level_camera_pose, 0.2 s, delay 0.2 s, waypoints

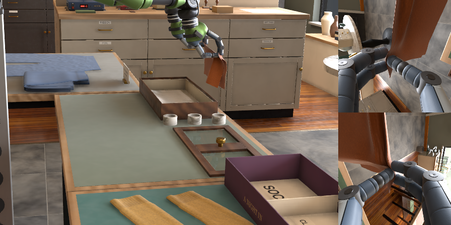R 190 337 2063, 76 63 17, 61 -78 14, 0, tips 0 -9 143, 12 3 145, -12 3 145. L 139 340 2271, 76 62 17, -61 78 -13, 0, tips 0 -2 142, 12 -17 145, -12 -16 145. Base. Camera 545, 1 27 96, 100 -2 0
R548584766576563517561422514000t500500500i500500500m500500500 L535585818576562517439578487000t500500500i500500500m500500500 B500500500

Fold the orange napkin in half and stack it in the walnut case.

R549589766t500508497i500493496m500493497 L536590818t500493495i500507498m500506498
